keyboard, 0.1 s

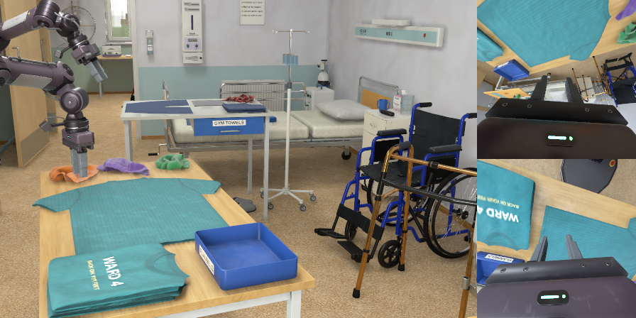R -460 444 1456, 0 100 0, -65 0 76, 36. L -484 220 1855, 51 86 -3, 14 -5 99, 37. Base. Camera 1530, 0 27 96, 100 0 0

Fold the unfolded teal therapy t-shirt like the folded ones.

R> d1 f5 q2 L> a11 f16 w4 e2 j2
